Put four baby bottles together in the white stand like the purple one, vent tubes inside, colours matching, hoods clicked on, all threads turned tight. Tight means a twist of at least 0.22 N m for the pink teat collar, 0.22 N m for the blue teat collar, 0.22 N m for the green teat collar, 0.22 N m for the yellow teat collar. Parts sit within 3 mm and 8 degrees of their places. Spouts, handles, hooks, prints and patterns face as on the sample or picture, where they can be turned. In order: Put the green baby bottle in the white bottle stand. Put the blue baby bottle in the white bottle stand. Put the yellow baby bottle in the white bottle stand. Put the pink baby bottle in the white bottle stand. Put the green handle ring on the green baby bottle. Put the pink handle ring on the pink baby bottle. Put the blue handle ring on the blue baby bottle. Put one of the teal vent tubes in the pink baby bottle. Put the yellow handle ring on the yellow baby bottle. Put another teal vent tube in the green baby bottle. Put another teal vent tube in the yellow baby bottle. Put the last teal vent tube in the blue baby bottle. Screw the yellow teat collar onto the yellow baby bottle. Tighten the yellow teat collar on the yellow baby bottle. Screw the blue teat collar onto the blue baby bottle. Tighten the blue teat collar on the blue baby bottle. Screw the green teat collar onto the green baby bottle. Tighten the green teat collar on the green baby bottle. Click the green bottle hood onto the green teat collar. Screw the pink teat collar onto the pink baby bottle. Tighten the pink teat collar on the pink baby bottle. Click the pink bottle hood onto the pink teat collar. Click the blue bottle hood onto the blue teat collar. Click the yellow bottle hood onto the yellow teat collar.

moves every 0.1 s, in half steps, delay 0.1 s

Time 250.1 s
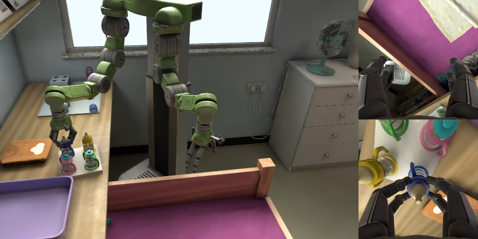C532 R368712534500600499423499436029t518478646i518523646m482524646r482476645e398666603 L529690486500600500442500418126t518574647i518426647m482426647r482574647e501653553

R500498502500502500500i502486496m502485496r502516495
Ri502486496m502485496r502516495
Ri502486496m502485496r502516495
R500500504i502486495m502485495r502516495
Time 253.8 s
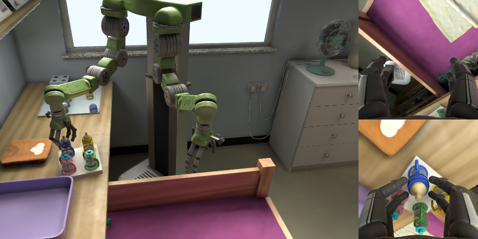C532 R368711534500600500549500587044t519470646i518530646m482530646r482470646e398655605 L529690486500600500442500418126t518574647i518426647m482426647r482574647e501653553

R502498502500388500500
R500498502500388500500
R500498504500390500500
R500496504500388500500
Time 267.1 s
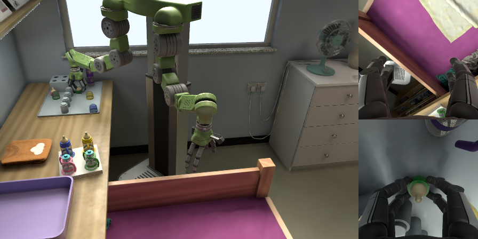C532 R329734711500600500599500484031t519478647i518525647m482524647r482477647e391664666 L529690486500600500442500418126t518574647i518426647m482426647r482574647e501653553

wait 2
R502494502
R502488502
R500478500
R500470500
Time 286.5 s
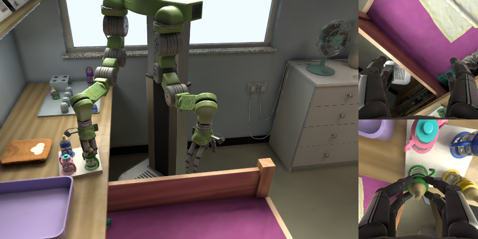C532 R402710516499600500460500592021t520483646i518520646m482521646r482479647e411651592 L529690486500600500442499418126t518574647i518426647m482426647r482574647e501653553

R499532508498612500500
R499532508498612500500
R499532508500614500500
R497532508500614500500
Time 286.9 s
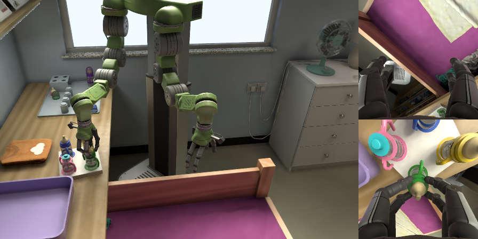C532 R402710516500600500530500595021t521483646i518520646m482521646r482479647e411654592 L529690486500600500442499418126t518574647i518426647m482426647r482574647e501653553

R497532508500614502500
R499532508500614502500
R499532508500614502500
R497532508502612502500
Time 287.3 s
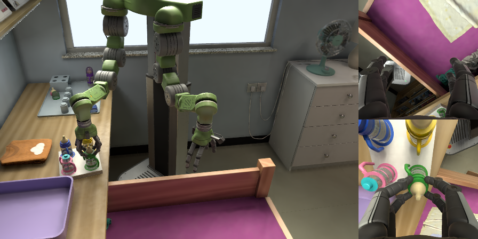C532 R403710516501600499594499533021t521483646i518520646m482520646r482479647e410657592 L529690486500600500442499418126t518574647i518426647m482426647r482574647e501653553

R497532508504612502500
R499532510504614502500
R499532510504614502500
R499532510504614500500
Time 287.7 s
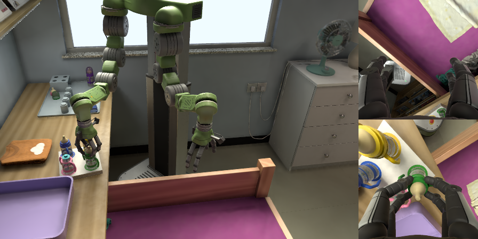C532 R402710516501600499593499463020t521484645i518520646m482520646r482479647e411659592 L529690486500600500442499418126t518574647i518426647m482426647r482574647e501653553

R499532510504614500500
R499532510504614498500
R499532510504614498500
R499532510504612498500
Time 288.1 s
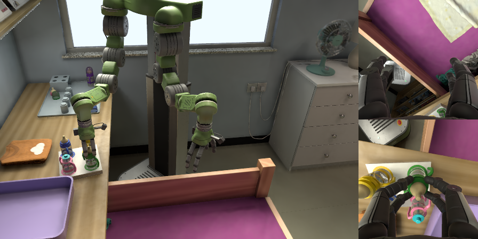C532 R402711516500600498526498403020t521484645i518520646m482520646r482479646e411661592 L529690486500600500442499418126t518574647i518426647m482426647r482574647e501653553

R499532510504608498500
R499532512504588496500
R499532512504562496500
R501532512504534496500
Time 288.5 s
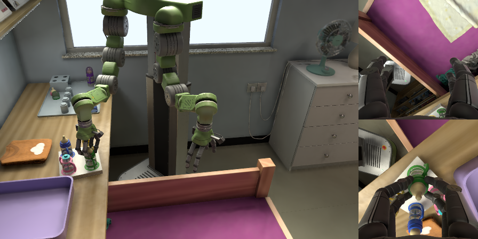C532 R402711516499600498455497411020t521484645i518520646m482521646r482479646e411662592 L529690486500600500442500418126t518574647i518426647m482426647r482574647e501653553

R501528510
R499516508
R500504506
R500502506
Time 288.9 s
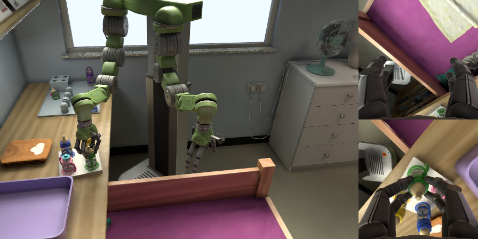C532 R402711516498600498444498417020t521484645i518520646m482521646r482479646e411662592 L529690486500600500442500418126t518574647i518426647m482426647r482574647e501653553

hold
R502502506
hold
R502502506t498529484i500455472m500457473
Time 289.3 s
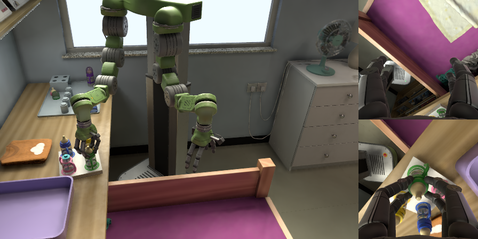C532 R402710515499600499443499418020t521484645i518520646m482521646r482479647e411662592 L529690485500600500442500418126t518574647i518426647m482426647r482574647e501653553

Rt498517491i500468483m500469484r500532483
R502504504t499493499i500497497m500497497r500503497
Rt499476501i500520500m500519500r500481500
R500502504t499473501i500525500m500524500r500477500
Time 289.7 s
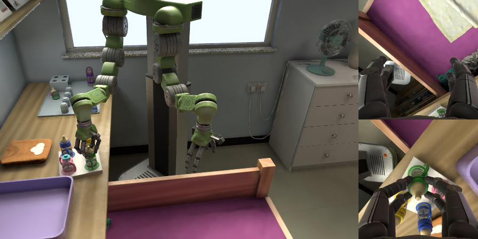C532 R402711516499600499442499418024t520480645i518520646m482520645r482478646e411662592 L529690486500600500442500418126t518574647i518426647m482426647r482574647e501653553

Rt498476501i500528500m500528501r500474500
R498496502t499491500i500513500m500513500r500488500
R500488504t499499500i500503500m500503500r500497500
R498476506
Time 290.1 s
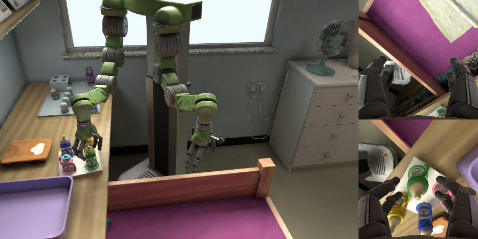C532 R402711516500600500442500418075t519455646i518546646m482545646r482455646e411662592 L529690486500600500442500418126t518574647i518426647m482426647r482574647e501653553

R493456512t500502500i500497500r500502500
R485434519500498500500m500498500
R474418530i500499500r500501500
R463412543500496500500
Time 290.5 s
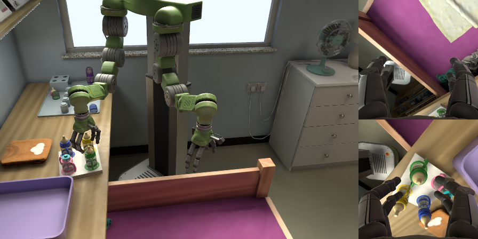C532 R400700518500600500443500418070t518457646i518543646m482543646r482457646e410660592 L529690486500600500442500418126t518574647i518426647m482426647r482574647e501653553

R452416554500498500500
R443428566502502500500
R432454577
R423480584502500500500
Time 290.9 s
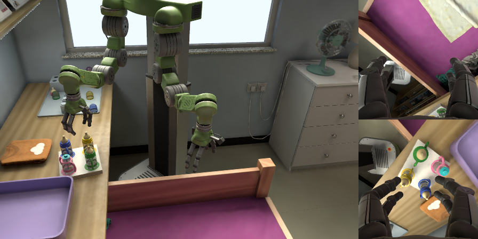C532 R389684530500600499443499418070t518457646i518543646m482543646r482457646e406651599 L529690486500600500442500418126t518574647i518426647m482426647r482574647e501653553

R421498586502498500500
R421502586
R421508588502498500500
R421512588
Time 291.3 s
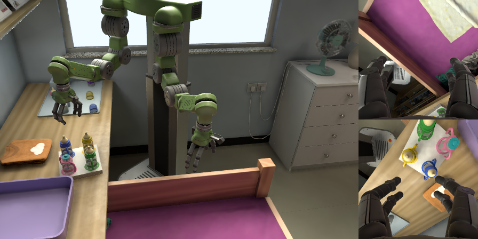C532 R374683545500600499444499417070t518457646i518543646m482543646r482457646e402649612 L529690486500600500442500418126t518574647i518426647m482426647r482574647e501653553

R421518586502498500500
R421522586
R421522586502498502500
R423522586502498502500
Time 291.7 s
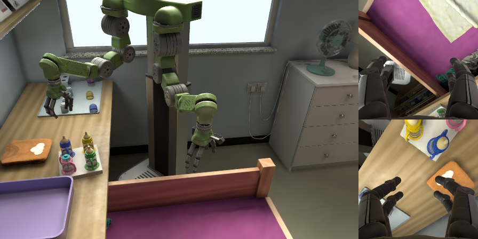C532 R356687565501600499445500416070t518457646i518543646m482543646r482457646e399651622 L529690486500600500442500418126t518574647i518426647m482426647r482574647e501653553

R425522587
R425522589502498500500
R427522589
R429520589500498502500
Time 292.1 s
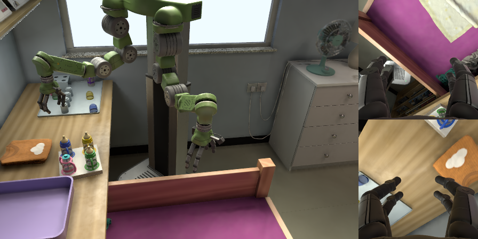C532 R339691583501600500446500416070t518457646i518543646m482543646r482457646e396654629 L529690486500600500442500418126t518574647i518426647m482426647r482574647e501653553

R431520591500498502500
R435520593
R442522598502498500500
R448520600
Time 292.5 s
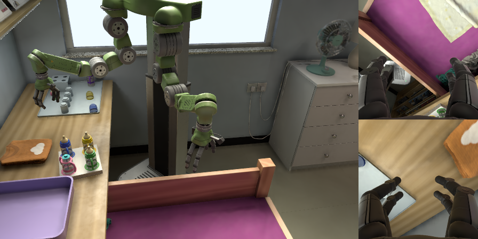C532 R325696602501600499447500415070t518457646i518543646m482543646r482457646e391656634 L529690486500600500442500418126t518574647i518426647m482426647r482574647e501653553

R454520603502498502500
R458522605
R464522608500498502500
R468520610
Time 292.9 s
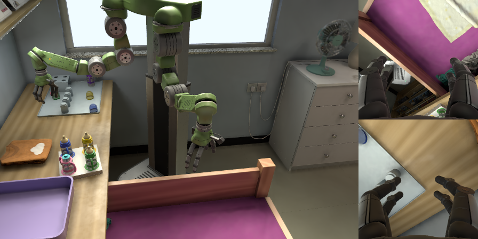C532 R314701624500600499449500414070t518457646i518543646m482543646r482457646e387658640 L529690486500600500442500418126t518574647i518426647m482426647r482574647e501653553

R470520610502498500500
R472520610
R474520608
R474520608502498502500
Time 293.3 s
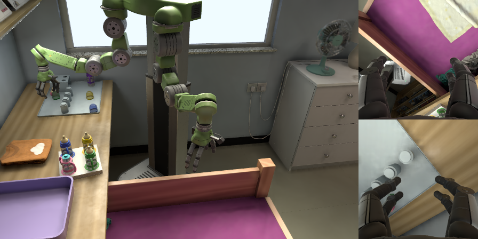C532 R308705647501600499450500414070t518457646i518543646m482543646r482457646e383659647 L529690486500600500442500418126t518574647i518426647m482426647r482574647e501653553

R474520608
R474522610500498500500
R474522608
R474524602502498502500
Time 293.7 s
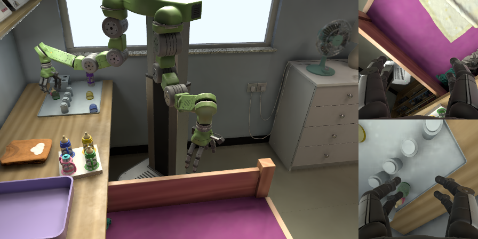C532 R302710671501600499451500413070t518457646i518543646m482543646r482457646e377658655 L529690486500600500442500418126t518574647i518426647m482426647r482574647e501653553

R480532585502498502500
R485536563
R491532535
R497524516
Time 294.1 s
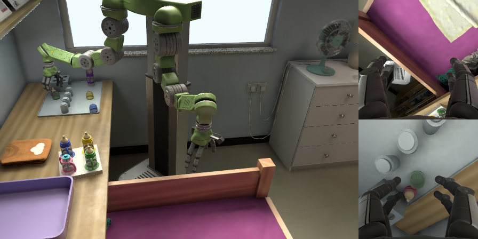C532 R297717687501600499452500412070t518457646i518543646m482543646r482457646e370657663 L528689486500600500442500418126t518574647i518426647m482426647r482574647e501653553

R502512506
hold
hold
hold
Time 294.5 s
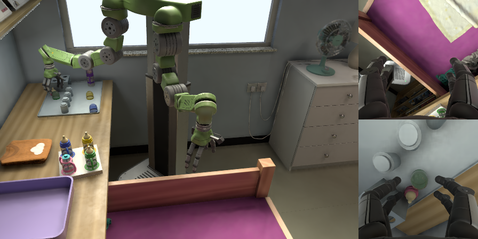C532 R297720688500600500452500412070t518457646i518543646m482543646r482457646e370658664 L529690486500600500442500418126t518574647i518426647m482426647r482574647e501653553

hold
hold
hold
R502498498
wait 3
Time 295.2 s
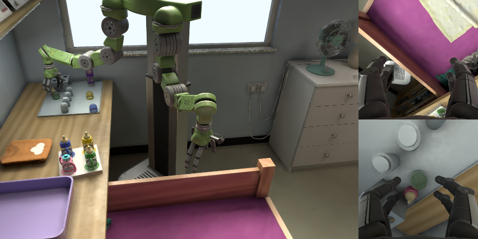C532 R297720688500600500452500412070t518457646i518543646m482543646r482457646e370658663 L529690486500600500442500418126t518574647i518426647m482426647r482574647e501653553

R500520500t500506500i500494500m500494500r500506500
R500542500t500511500i500489500m500489500r500511500
R500548500t500512500i500488500m500488500r500512500
R500542502t500512500i500488500m500488500r500512500
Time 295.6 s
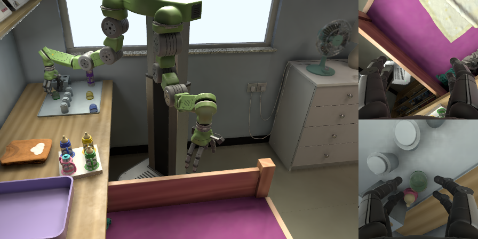C532 R297724688500600500452500412061t518462646i518539646m482538646r482461646e370659663 L529690486500600500442500418126t518574647i518426647m482426647r482574647e501653553

R500528502t500511500i500488500m500488500r500512500
R502514500t500511500i500488500m500488500r500512500
Rt500510500i500489500m500489500r500511500
R504500500t500503499i500494498m500495498r500505498
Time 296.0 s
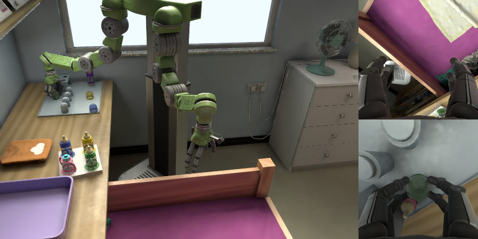C532 R296731688500600500452500412034t518475647i518526647m482525647r482475647e369661664 L528690486500600500442500418126t518574647i518426647m482426647r482574647e501653553

Rt500509496i500485494m500485494r500514494
Rt500515493i500476490m500477490r500523490
Rt500513495i500481493m500481493r500519493
Rt500509497i500486496m500487496r500514496
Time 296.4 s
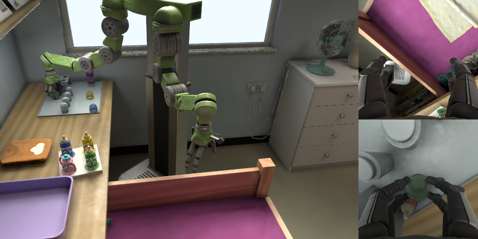C532 R297731688500600500452500412031t519477646i518524646m482523646r482477646e369661663 L529690486500600500442500418126t518574647i518426647m482426647r482574647e501653553

R502492502
R502484502
R502476500i500486495
R502470500
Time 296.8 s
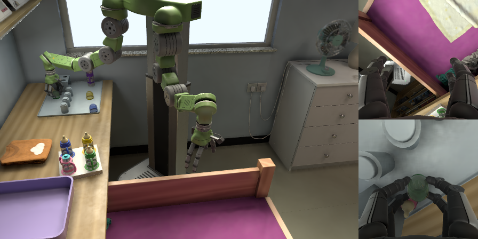C532 R297730688500600500452500412029t519478646i518523646m482522645r482477646e369661663 L528690486500600500442500418126t518574647i518426647m482426647r482574647e501653553

R502470500
R500474502
R502484502
hold
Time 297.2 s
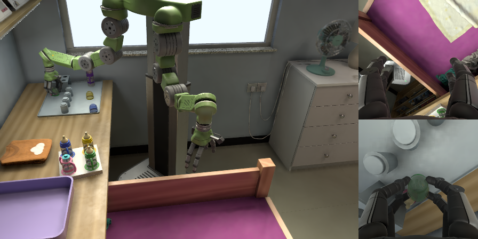C532 R297724688500600500452500412029t519478646i518523646m482522645r482477646e370659663 L529690486500600500442500418126t518574647i518426647m482426647r482574647e501653553

hold
hold
R500488500
R502474496500498500500
R507454486500496500500
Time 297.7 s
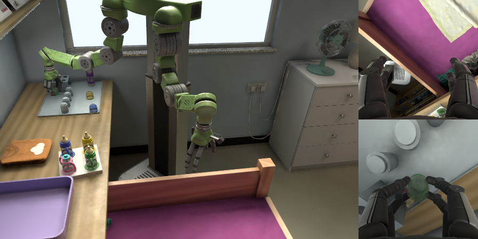C532 R296722688500600500452500412029t519478646i518523646m482522645r482477646e369659663 L528690486500600500442500418126t518574647i518426647m482426647r482574647e501653553

R512442473500494500500
R521448441500486500500t499510497i500485495m500486496r500515495
R529464412500478500500t499512496i500482494m500484495r500518494
R536476396500476498500t499514495i500480493m500481493r500520492
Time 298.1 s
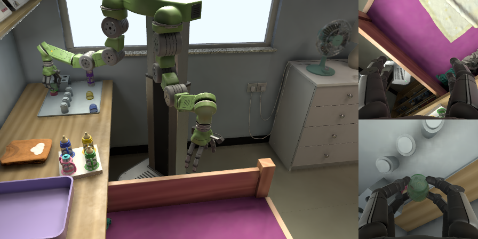C532 R299712681499600500457500410029t519478646i518523646m482522645r482477646e373658660 L528689486500600500442500418126t518574647i518426647m482426647r482574647e501653553

R536480390500474498500i500479493m500480493r500521492
R536482390498474498500i500479492
R536482392498474498500t500514495
R536482392498474500500
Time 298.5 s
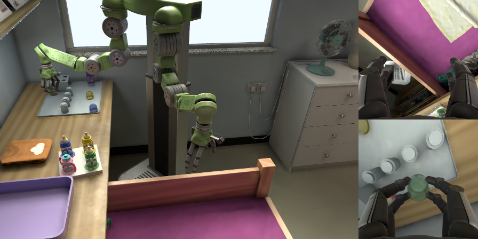C532 R306708659500600501474501403029t518478646i518522646m482522645r482478645e381660651 L529690486500600500442500418126t518574647i518426647m482426647r482574647e501653553

R536484392498474500500e532492468 Le500502500
R536484390498474498500
R536482392498474498500
R538484395498474500500
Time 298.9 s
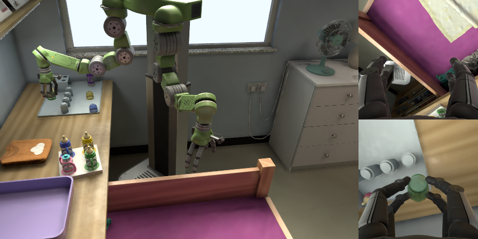C532 R313704639500600500491500400028t519478646i518522645m482522645r482478645e388658644 L529689486500600500443500418126t518574647i518426647m482426647r482574647e501653553

R538482395498474500500
R542484397498476498500
R544482397498476500500
R550482399498474500500
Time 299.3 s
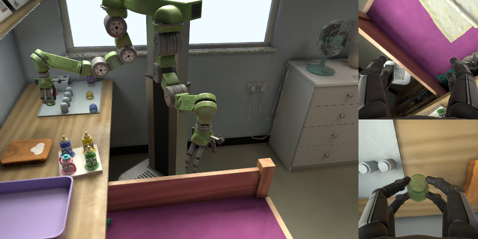C532 R321701615500600500510500400028t519478646i518522645m482522645r482478645e392658638 L529690486500600500442500418126t518574647i518426647m482426647r482574647e501653553

R554482402498474500500
R557482406500474498500
R561482406498474498500
R565482411498474500500
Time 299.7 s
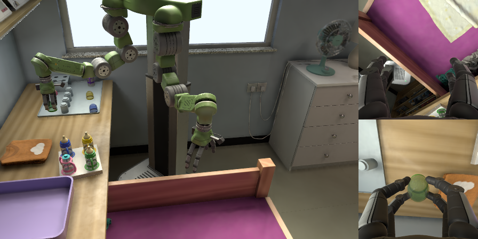C532 R334697591500600501531501405028t519478646i518522645m482522645r482478645e395656632 L529690486500600500442500418126t518574647i518426647m482426647r482574647e501653553

R571484413498476500500
R573482415498476500500
R574480417498474498500
R574480419498474498500
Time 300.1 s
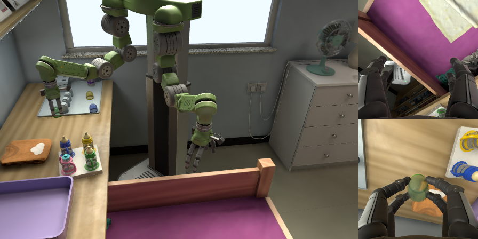C532 R349693572499600501548501412028t519478646i518522645m482522645r482478645e398654626 L529690486500600500442500418126t518574647i518426647m482426647r482574647e501653553

R574482419498474498500
R576482420498474500500t500511496i501483494m501484494r501516494
R576482420498476500500t500513495i501481493m501482493r501519493
R578482422498476500500t500514495i501479493m501480493r501520493
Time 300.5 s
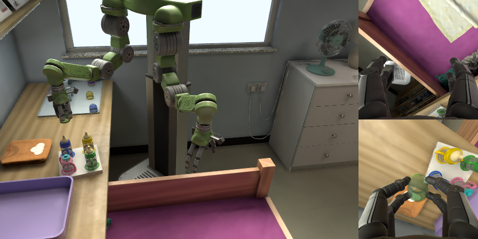C532 R363690556500600500562500421028t519478646i518522645m482522645r482478645e401651618 L529690486500600500442500418126t518574647i518426647m482426647r482574647e501653553

R578482422498474498500
R576482422498474498500t499514495r501520493
R576480420498474500500
R576482420498474500500
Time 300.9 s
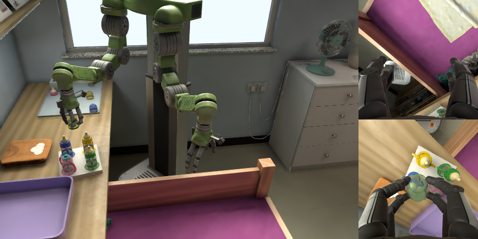C532 R382686537500600501577500436028t519478645i518522646m482522645r482478645e404648606 L529690486500600500442500418126t518574647i518426647m482426647r482574647e501653553

R574490421498476500500
R565518433498478498500
R552550446498482498500
R530570470498490500500
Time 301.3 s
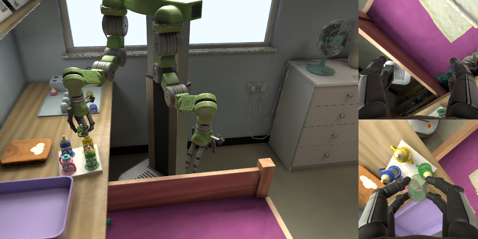C532 R398685520500600501587501451028t519478645i518522646m482522645r482478645e409645593 L529690485500600500442500418126t518574647i518426647m482426647r482574647e501653553

R511572489
R500556500
R498536504
R498516504t500512496i501483494m501484495r501517495
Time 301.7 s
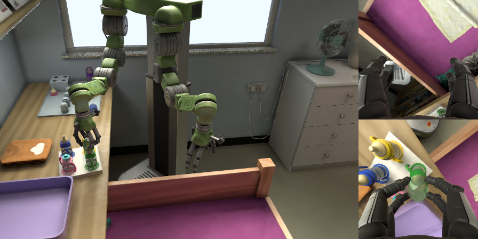C532 R403699515500600501589501455029t519478645i518523646m482522645r482478645e411651591 L529690485500600500442500418126t518574647i518426647m482426647r482574647e501653553

Rt500509497i501486495m501487496r501513496
Ri501486495m501487496r501513496
Ri501485495m501487496r501514496
Ri501485495m501487496r501514496
hold
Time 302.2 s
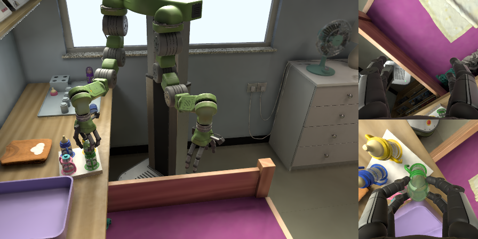C532 R402702516500600500589500455030t519477646i518524646m482522646r482477646e411653591 L529690486500600500442500418126t518574647i518426647m482426647r482574647e501653553

R498498504
R498498506
hold
hold
hold
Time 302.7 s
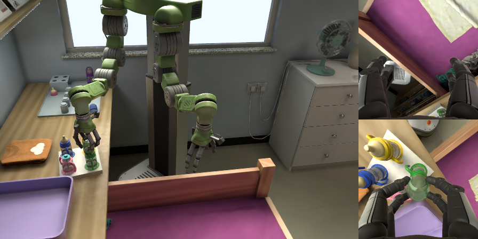C532 R402702516500600500589500455031t519477646i518524646m482523646r482477646e411653592 L529690486500600500442500418126t518574647i518426647m482426647r482574647e501653553

R501502508488498501500e502534520
R501506512474498502500e506556551
R501510516468500504500t499511496i501484494m501486495r501516494
R501508516468500504500t499510497i501485495m501487496r501514495
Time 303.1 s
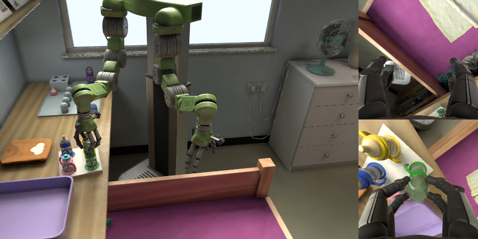C532 R402703517499599488590496456031t519477646i518524646m482523646r482477646e411659597 L529690485500600500442500418126t518574647i518426647m482426647r482574647e501654553

R501510512480500502500i501485495m501487496r501514495
Ri501485495m501487496r501514496
R500502494i501485495m501487495r501514495
R499502490506500500500i501485495m501487495r501514495
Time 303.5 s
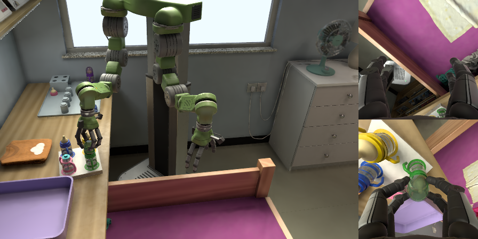C532 R402704518497597476590492456031t519477646i518524646m482523646r482477646e412666606 L529690486500600500442500418126t518574647i518426647m482426647r482574647e501654553

R499502490518500497500i501485495m501487495r501514495
R499502492528500496500i501485495m501487496r501514496
R498506496530500496500i501485495m501487496r501514496
R500508500524500498500i501485495m501487496r501514496
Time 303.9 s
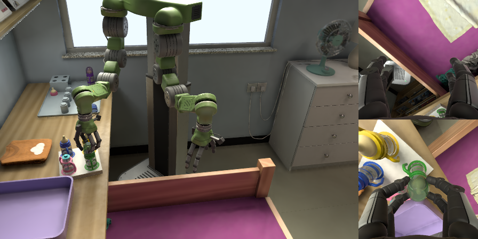C532 R402705516499600491589497455031t519477646i518524646m482523645r482477646e411661598 L529690486500600500442500418126t518574647i518426647m482426647r482574647e501654553

R500506502514500499500i501485495m501487496r501514495
Ri502485495m502487496r502514495
Ri502485495m502487496r502514495
Ri502485495m502487496r502514495
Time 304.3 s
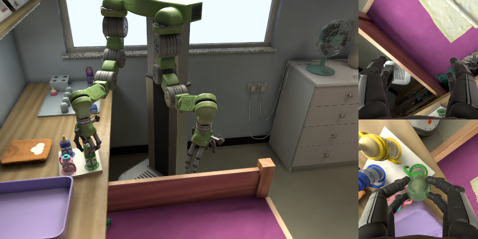C532 R402706516500600500589500455031t519477646i518524646m482523645r482477646e411656592 L529690485500600500442500418126t518574647i518426647m482426647r482574647e501654553

Ri502485495m502487496r502514496
R500502502t499512496i502482494m502484495r502517495
R500512504t499517494i502476491m502478492r502523492
R499524508t499519492i502473489m502475490r502526489
